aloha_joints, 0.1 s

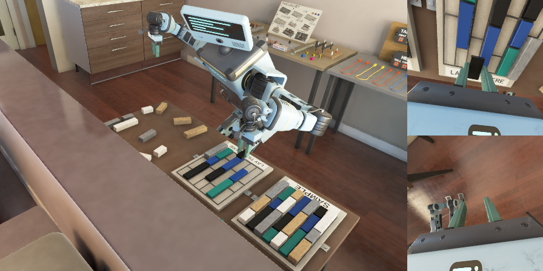R joints 162 86 -95 120 -71 115 -142, 364 -437 166, 0 1 -100, 0 -100 -1, 41. L joints 139 99 -87 119 96 -105 37, 351 508 78, 0 0 -100, 27 -96 0, 27. Torso joints 269. Base. Camera 996 1269 842, -42 -70 -58, -88 47 6
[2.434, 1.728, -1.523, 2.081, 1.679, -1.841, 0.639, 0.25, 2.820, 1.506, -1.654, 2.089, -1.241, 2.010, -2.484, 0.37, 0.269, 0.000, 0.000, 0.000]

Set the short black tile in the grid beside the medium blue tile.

[2.405, 1.797, -1.524, 2.042, 1.642, -1.821, 0.535, 0.19, 2.819, 1.506, -1.655, 2.089, -1.242, 2.010, -2.485, 0.37, 0.269, 0.000, 0.000, 0.000]
